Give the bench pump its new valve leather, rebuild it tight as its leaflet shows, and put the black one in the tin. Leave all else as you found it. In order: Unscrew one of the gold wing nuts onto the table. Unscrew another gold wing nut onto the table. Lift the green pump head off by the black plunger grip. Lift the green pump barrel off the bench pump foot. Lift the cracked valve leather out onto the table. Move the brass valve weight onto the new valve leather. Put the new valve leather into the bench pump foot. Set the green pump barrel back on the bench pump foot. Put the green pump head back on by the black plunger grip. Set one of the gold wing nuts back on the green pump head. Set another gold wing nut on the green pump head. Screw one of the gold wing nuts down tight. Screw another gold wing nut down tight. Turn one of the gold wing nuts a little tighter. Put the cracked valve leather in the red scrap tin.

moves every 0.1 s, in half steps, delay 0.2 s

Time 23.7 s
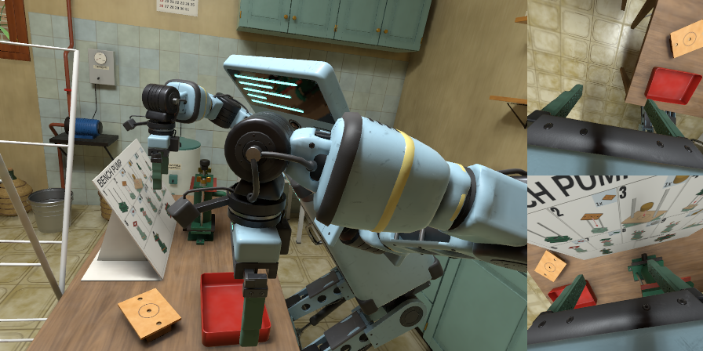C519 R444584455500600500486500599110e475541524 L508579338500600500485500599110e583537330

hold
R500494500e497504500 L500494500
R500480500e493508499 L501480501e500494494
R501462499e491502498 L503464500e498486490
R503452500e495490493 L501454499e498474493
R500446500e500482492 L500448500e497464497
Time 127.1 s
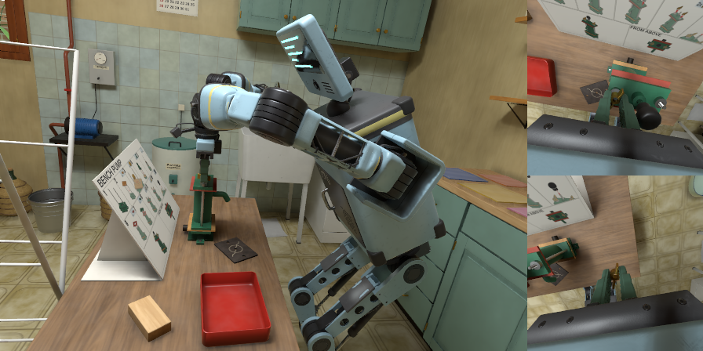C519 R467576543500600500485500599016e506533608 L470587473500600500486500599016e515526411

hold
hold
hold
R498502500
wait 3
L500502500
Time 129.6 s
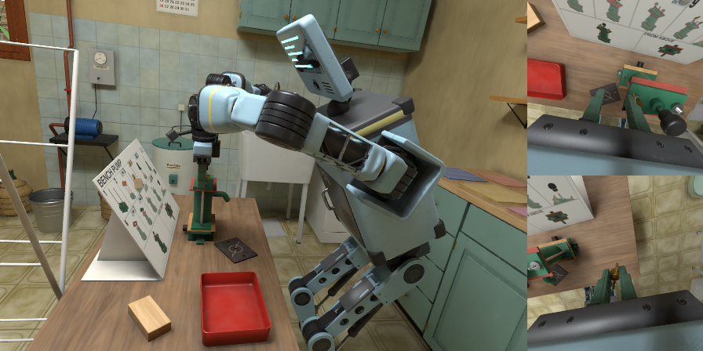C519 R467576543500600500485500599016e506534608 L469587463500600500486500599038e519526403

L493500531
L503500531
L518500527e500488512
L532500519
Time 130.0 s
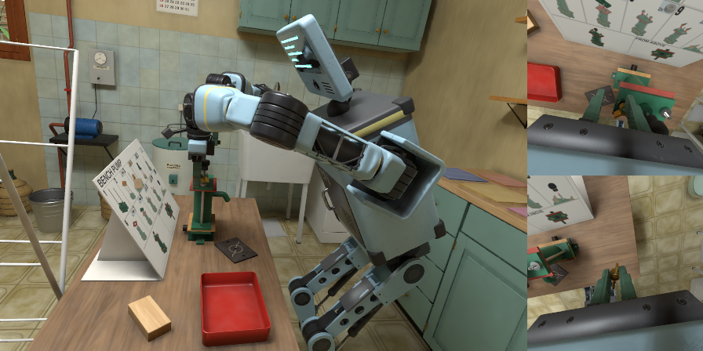C519 R467576543500600500485500599016e506534608 L466587468500600500486500599038e516527408

L539500508
L537500497
L528500486
L520500477
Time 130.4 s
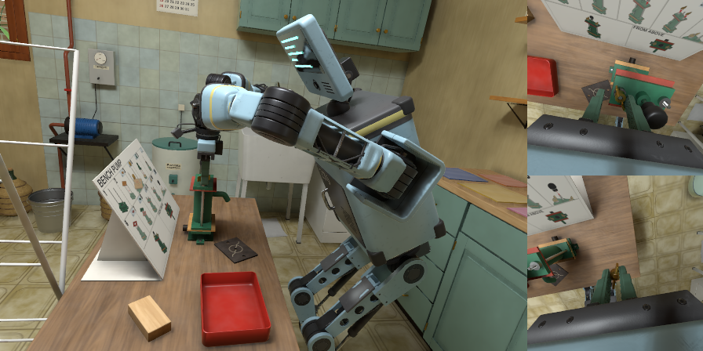C519 R467576543500600500485500599016e506533608 L472587471499600500486500599038e516525409

L507500467
L495500465
L482502473
L470502483
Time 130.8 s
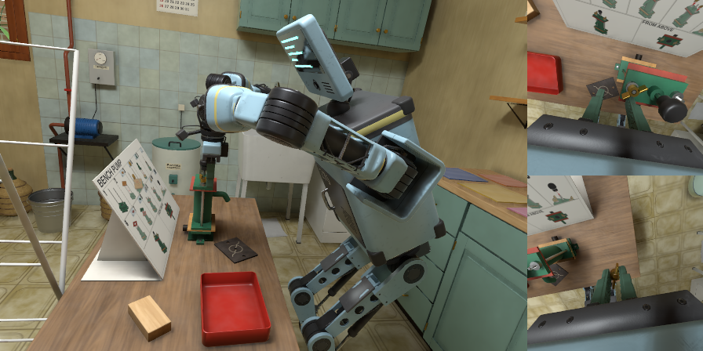C519 R467576543500600500485500599016e506533608 L476587466500600501486499599038e519525403

L465502493
L464500501e489502523
L472500514e487496530
L482500526e487500530
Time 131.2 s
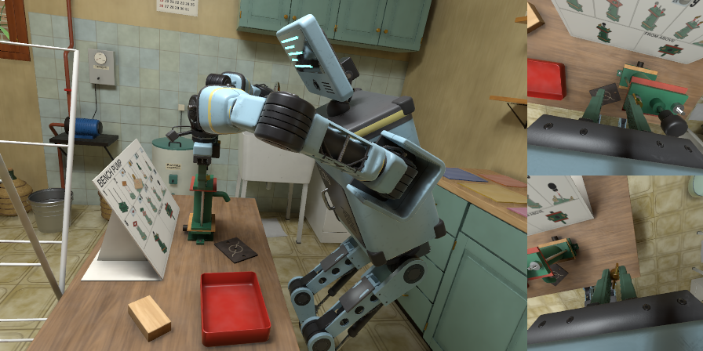C519 R467576543500600500485500599016e506533608 L470588463500600500486500599038e518527403

L493500531
L503500531
L518500527500500500500
L532500519
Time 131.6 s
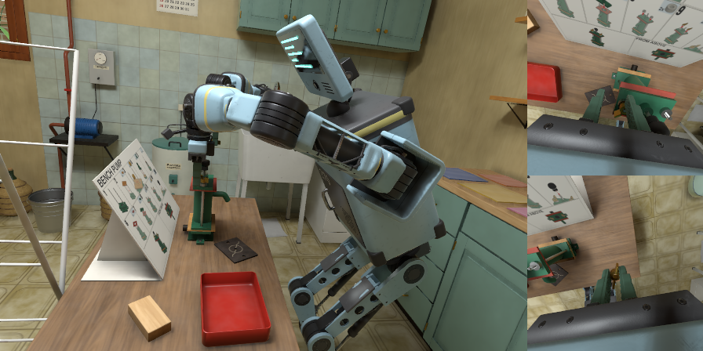C519 R467576543500600500485500599016e506534608 L466588467500600500486500599038e516527408

L539500508
L537498497
L528500486
L518500476
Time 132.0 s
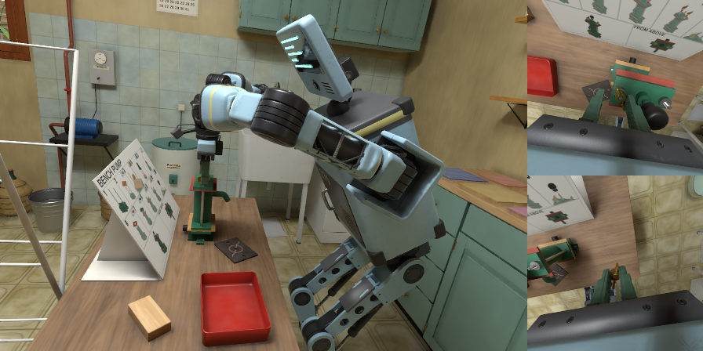C519 R467576543500600500485500599016e506534608 L472588471500600500486500599038e516526409

L507500467e514492476
L495500465e511496479
L482500475
L470502483
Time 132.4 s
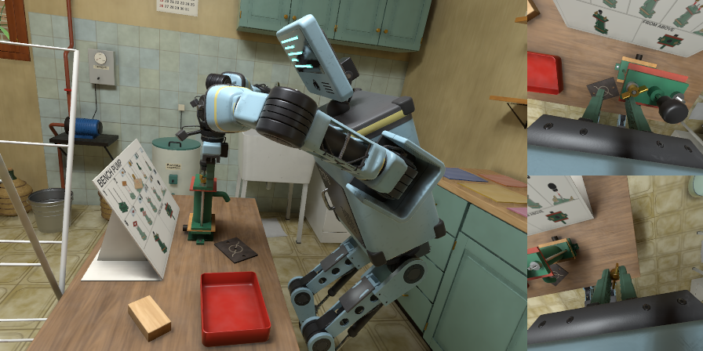C519 R467576543500600500485500599016e506534608 L476588466500600500486500599038e519525403

L463502492
L464502501
L470500514
L482500526
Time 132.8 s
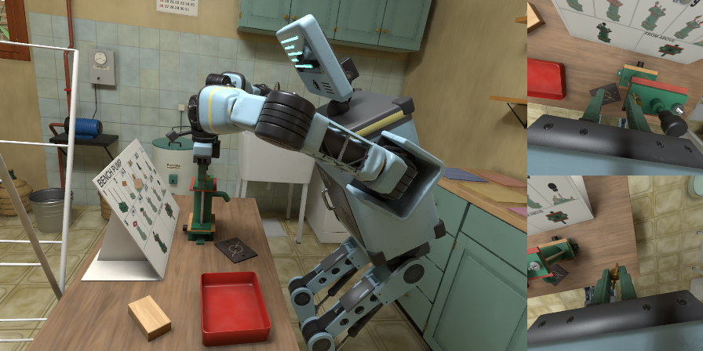C519 R467576543500600500485500599016e506534608 L469588463500600500486500599038e518526403

L495500532
L503500531
L518500527e500490510
L532500519e506486499
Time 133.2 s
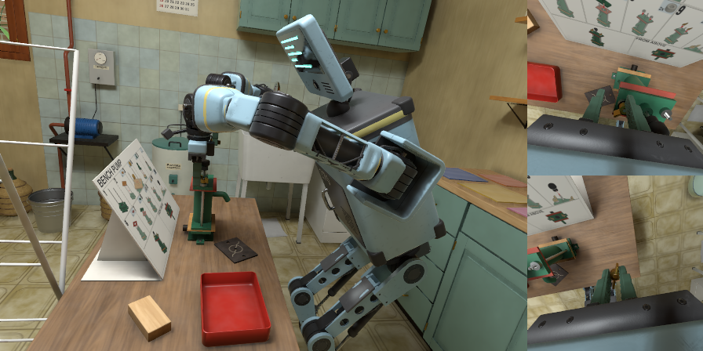C519 R467576543500600500485500599016e506534608 L466588468500600500486500599038e516527408

L537500508
L537500497
L529500484
L518500476
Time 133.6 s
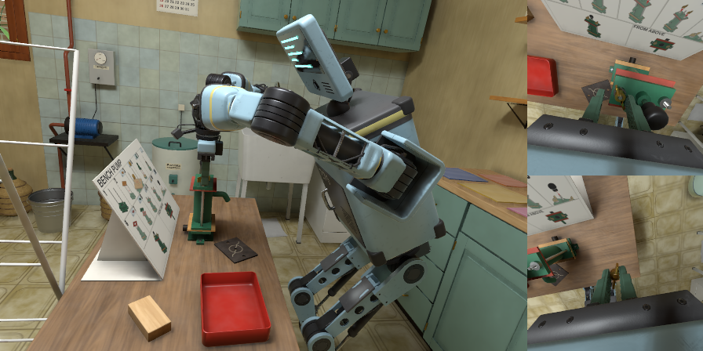C519 R467576543500600500485500599016e506534608 L472588471500600500486500599038e516525409

L505500468
L497500467
L497500479
L497500491
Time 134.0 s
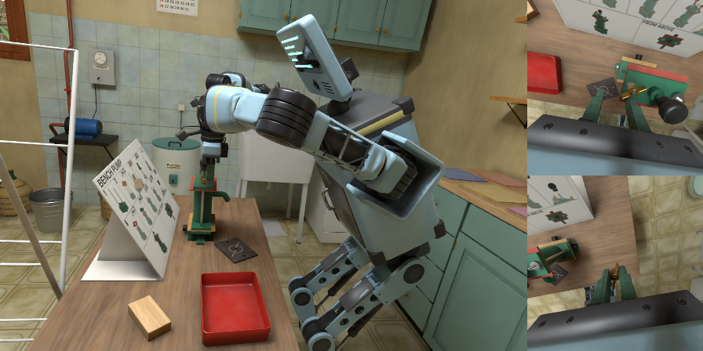C519 R467576543500600500485500599016e506534608 L475588466500600500486500599038e519525403

hold
hold
hold
hold
L487500494
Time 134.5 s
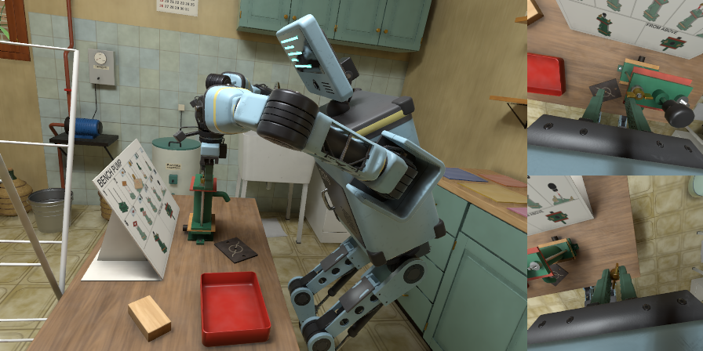C519 R467576543500600500485500599016e506534608 L475588464500600500486500599038e519525402

L471500490
L463502492
L464502501e489504521
L472500514e488498528
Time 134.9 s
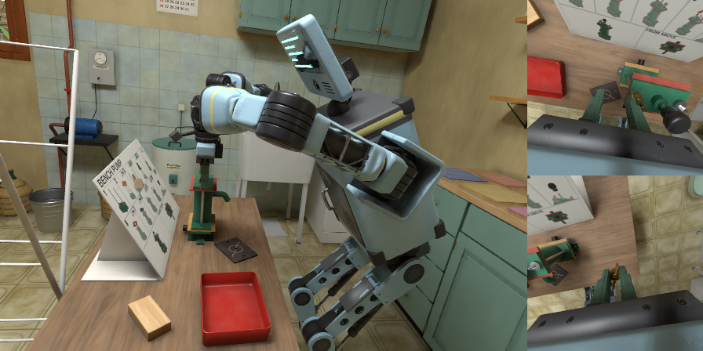C519 R467576543500600500485500599016e506534608 L471588463500600500486500599038e519526402

L482498526
L493500531
L503502531
L518500525
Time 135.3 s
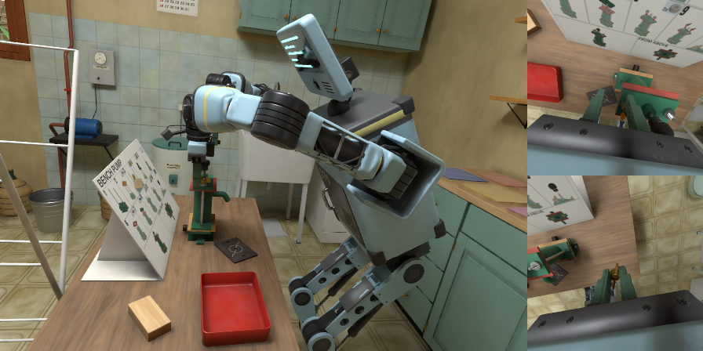C519 R467576543500600500485500599016e506533608 L466588466500600500486500599038e516527407

L529500521500496500490
L524500516500478500500
L508500511500458500487e503488509
L499500508500454498500e502486512
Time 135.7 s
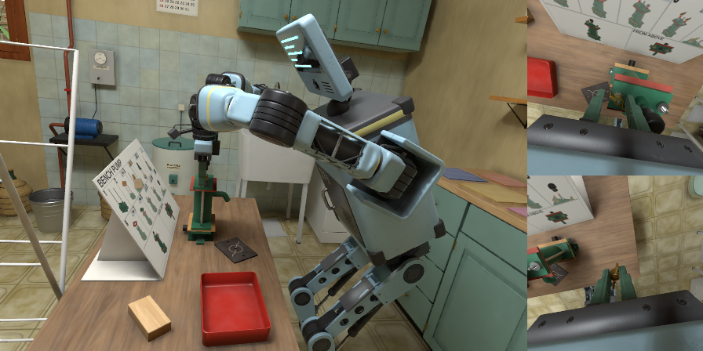C519 R467576543500600500485500599016e506533608 L470588472500600500483500599030e516526410

L499500506500460498476
L500500502500478500500
L500500500500492500500
hold
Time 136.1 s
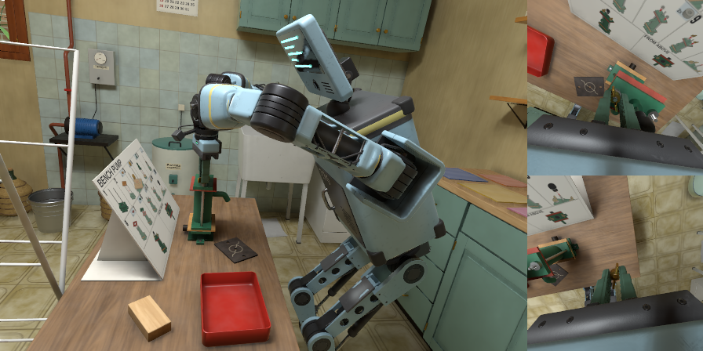C519 R467576543500600500485500599016e506533608 L470588473500600500454500589016e516524412

L500500500502506500500
L500500500502538500500
L500500500500572500500
L500500500500588502500e497512495
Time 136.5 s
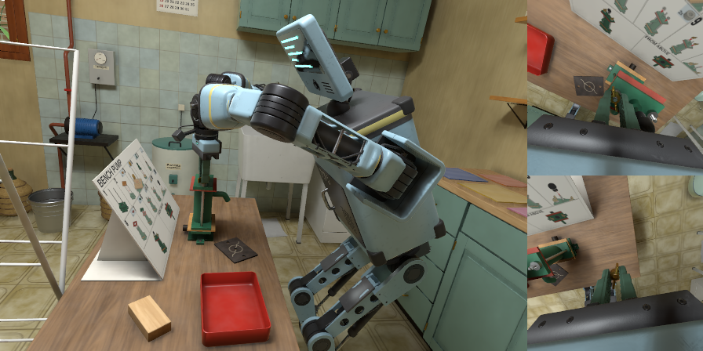C519 R467576543500600500485500599016e506533608 L470588473500600500458500591016e516524412

L500500500502592502500
L500500500500594502500
L500500500500592500500e494518497
L500500500500592500500
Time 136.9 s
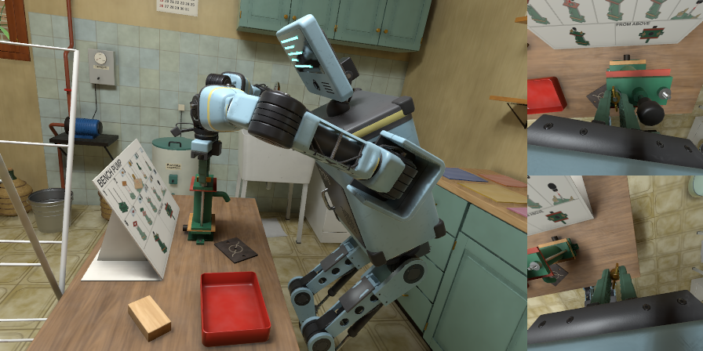C519 R467576543500600500485500599016e506533608 L470588473500600500521500598016e515527410

L500500498500586500500e499512494
L500500498500554500500
L500500498500520500500
hold
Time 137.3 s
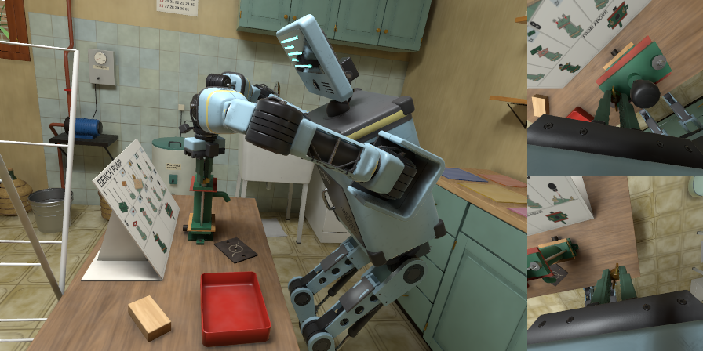C519 R467576543500600500485500599016e506534608 L470588473500600500571500570016e514531410

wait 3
L500498498500500500510
L500498498500500500509
hold
hold
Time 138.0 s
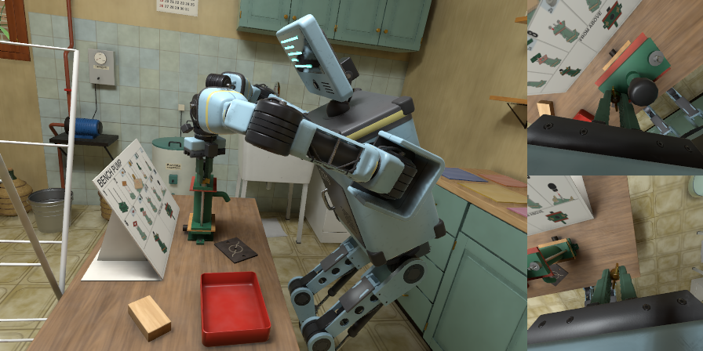C519 R467576543500600500485500599016e506534608 L470588473500600500577500563021e514531410

L500490500
L500468500
L505456482500494500500
L515462454500484500500
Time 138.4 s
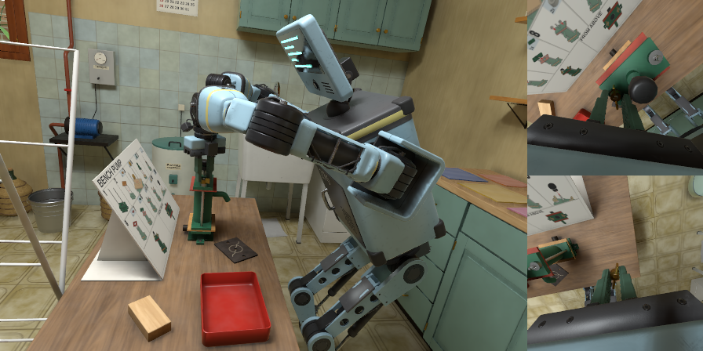C519 R467576543500600500485500599016e506534608 L470587473500600500577500563025e514531410

R500500484 L524474423500474500500e536482433
R498498457 L527480403500466500500e546484420
R497498429 L530484395500464500500e553490415
R496500406 L531486391500462500500e559494418
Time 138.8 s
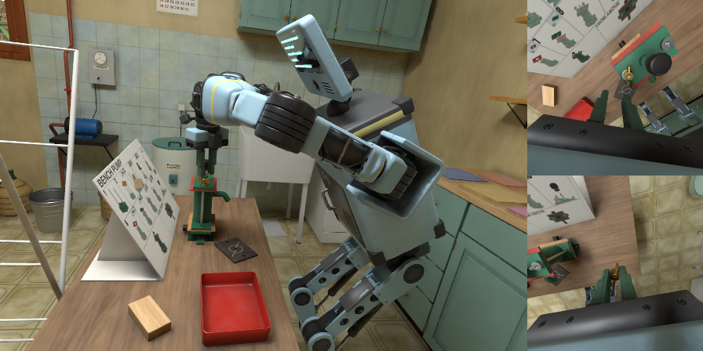C519 R467576542500600500485500599016e505533607 L473579464500600500570500571025e519527402

R497500396 L530486393500462498500e562498422
R496500392 L532484394500462498500e563502429
R496500392 L529486401498466500500e562502439
R500506395 L525490417498472500500
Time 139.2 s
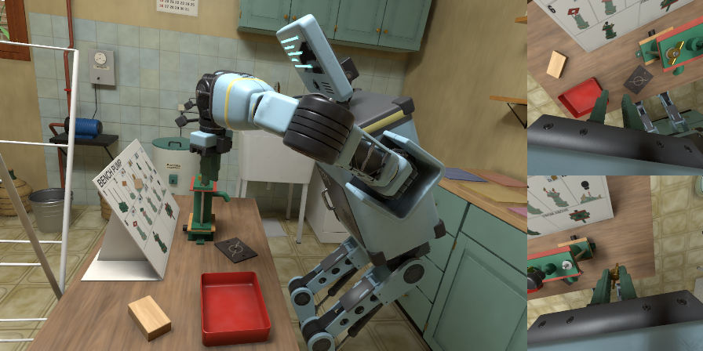C519 R466576521500600500485500599016e498531593 L480575438500600501544500590025e531526384

R502510407 L517492444500480500500
R505514428 L508496475
R505514456
R501508482
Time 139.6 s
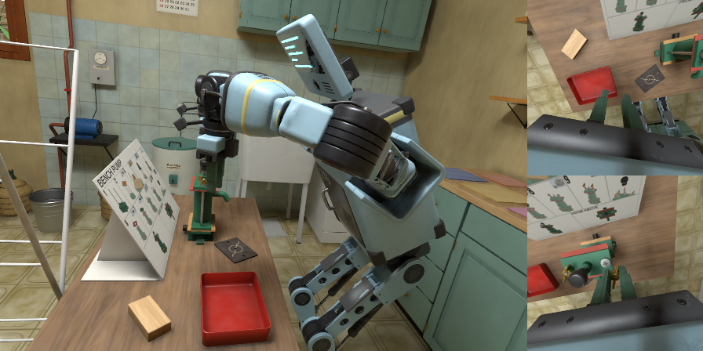C519 R466577500500600500485500599016e492529573 L485574423499600501527500596025e543527373

hold
hold
hold
hold
hold
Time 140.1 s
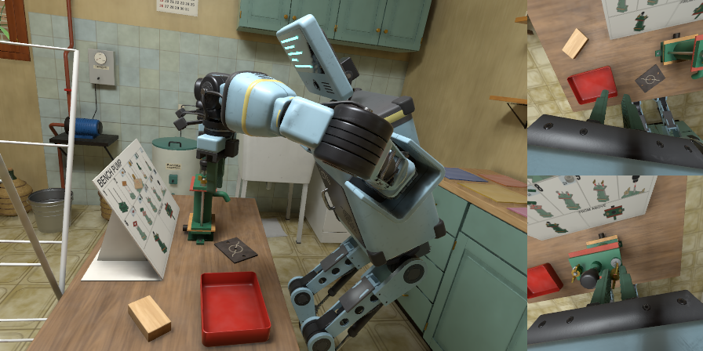C519 R466579496500600500485500599016e491530568 L485573423500600500527500596025e543527373

R500498502 L498500502
hold
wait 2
R500516500
R500530502e498506502
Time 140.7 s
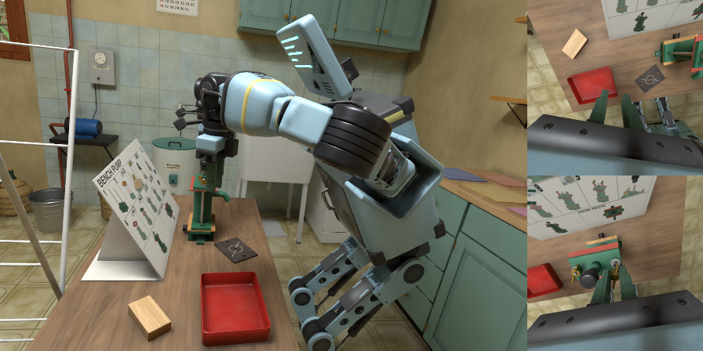C519 R466579496500600500485500599016e491530568 L484573423500600500527500596025e543527373

R498532502
R498524500
R500522500
R500520500
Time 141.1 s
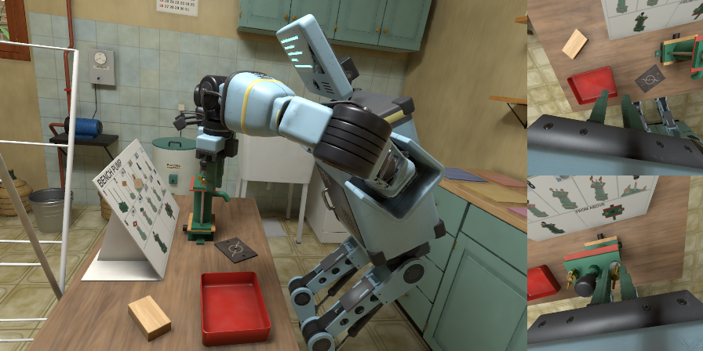C519 R466584496500600500485500599016e491531569 L484573423500600500527500596025e543527373

hold
hold
hold
hold
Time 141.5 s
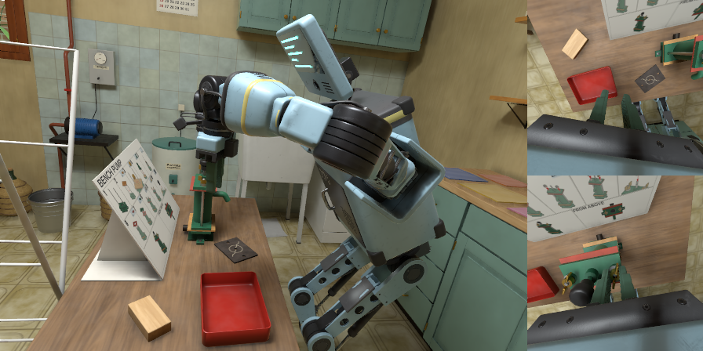C519 R466587496500600500485500599016e490533569 L484573423500600500527500596025e543527373

R500502500
R500504500500500500510
R500502502500500500509
R499498504500500500507
R501496506
R497498506500500500512
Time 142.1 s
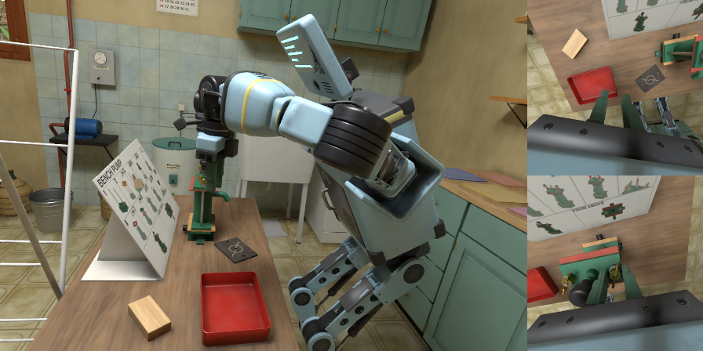C519 R466588496500600500485500599026e490534569 L485573423500600500527500596025e543527373

R485500508
R472500510
R469502520
R480502525
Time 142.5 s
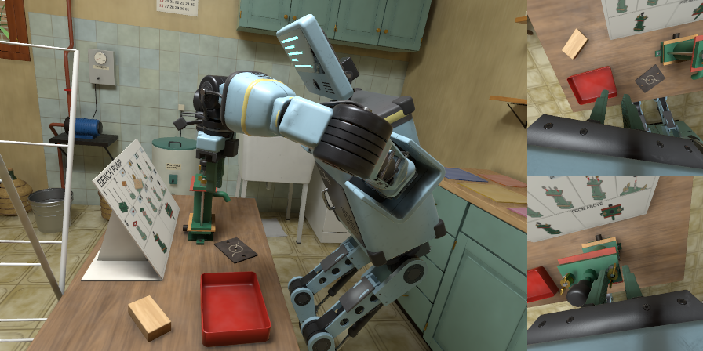C519 R465587497500600500485500599028e490534570 L485573423499600500527500596025e543527373

R493502531
R503500531
R517500525
R530500517
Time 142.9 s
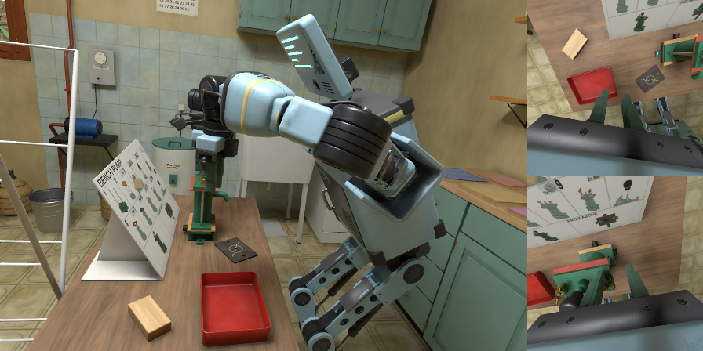C519 R461587502500600500485500599038e491535573 L484573423500600500527500596025e543527373

R535500507
R537500497
R528500486
R520500477e499490482
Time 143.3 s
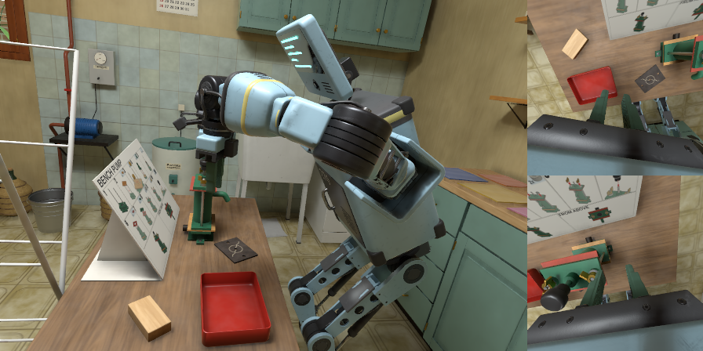C519 R466587506500600500486500599038e492534578 L484573423500600500527500596025e543527373

R509500469
R497500467
R482500473
R468500481
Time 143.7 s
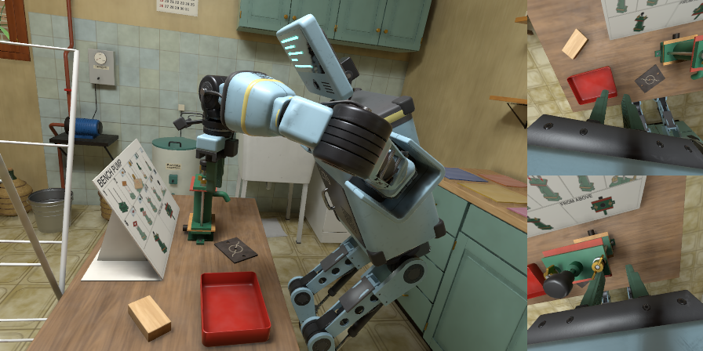C519 R470587502500600500485500599038e492533575 L485573423499600500527500596025e543527373

R463500492
R463500503
R472500514
R482500524 L500500500
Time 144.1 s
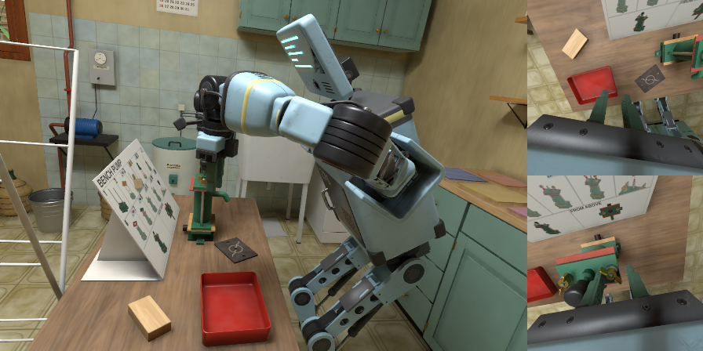C519 R465587498500600500485500599038e490534570 L485573423500600500527500596025e543527373

R491500533
R503500535
R518500525
R530500517
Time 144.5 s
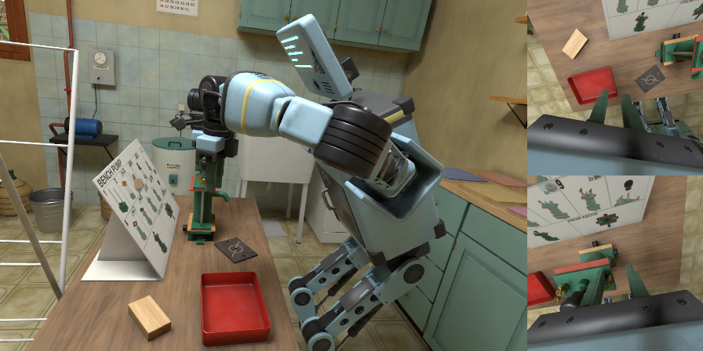C519 R461587502500600500485500599038e491535573 L484573423500600500527500596025e543527373

R535500507
R536500499e505490509
R530500486
R520500477
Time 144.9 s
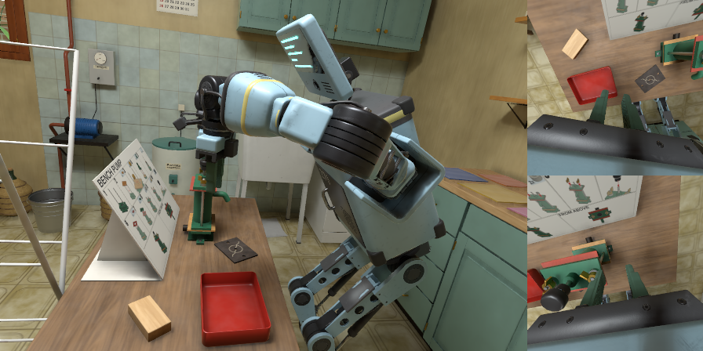C519 R466587506500600500486500599038e492534578 L484573423500600500527500596025e543527373

R507500467
R495500467
R482500475
R468500483
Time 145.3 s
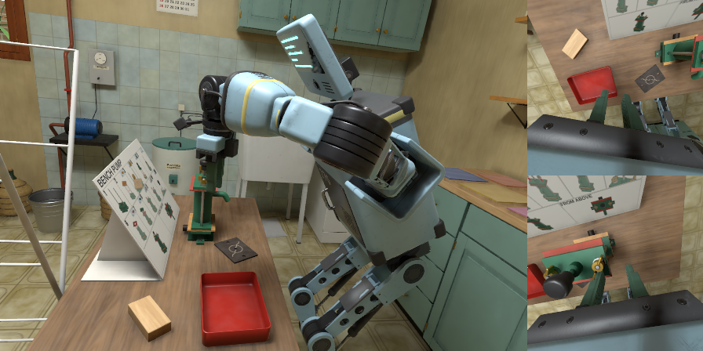C519 R470587502500600500485500599037e491533575 L485573423500600500527500596025e543527373

R465502493
R463502503
R472500514
R482500524
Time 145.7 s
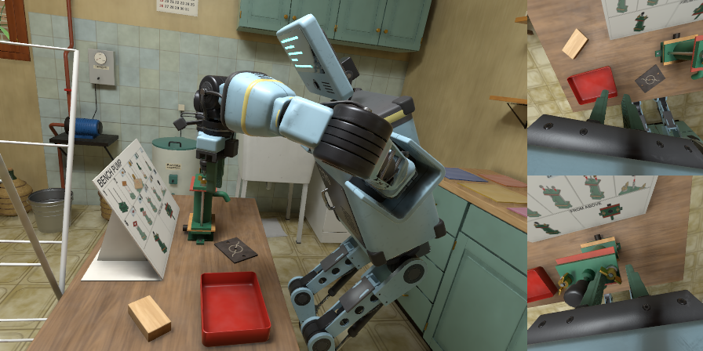C519 R465587498500600500485500599038e490534570 L485573423500600500527500596025e543527373

R493500531
R503500533
R516500527
R530500519e508488526
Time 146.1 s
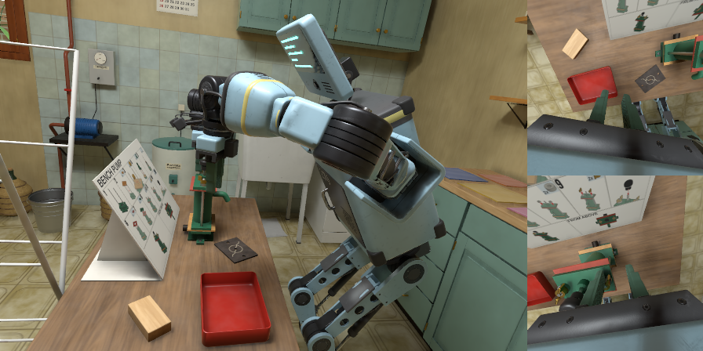C519 R461588502500600500485500599038e490535573 L484573423500600500527500596025e543527373

R537500508e508486517
R537500497e504494511
R528500486
R518500476
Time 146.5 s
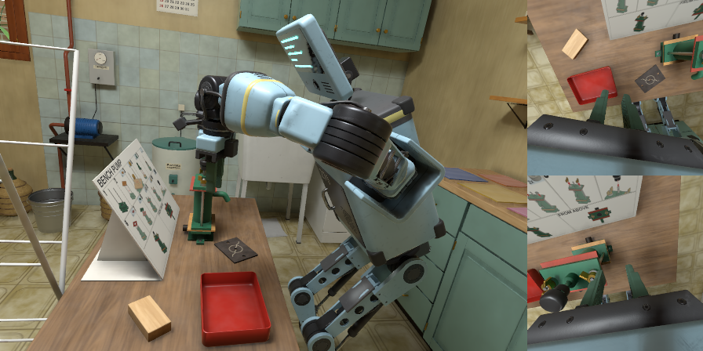C519 R466588506500600500486500599038e492533578 L484573423500600500527500596025e543527373

R509500467
R497500465
R482500475
R468500483
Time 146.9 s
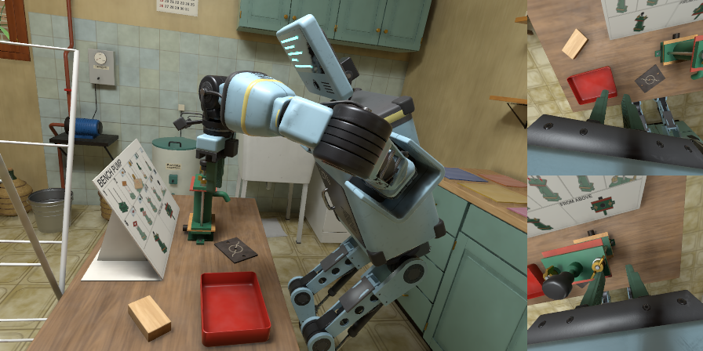C519 R470588502500600500485500599038e491533575 L485573423500600500527500596025e543527373

R465500493
R464500501
R472500514
R482502524
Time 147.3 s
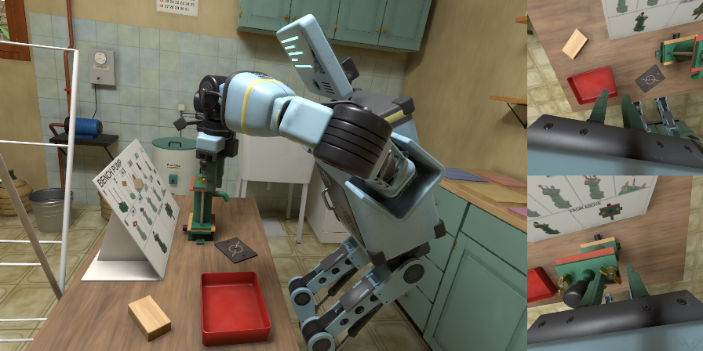C519 R465588498500600500485500599038e490534570 L485573423500600500527500596025e543527373

R493500531
R501500533
R503500521
hold
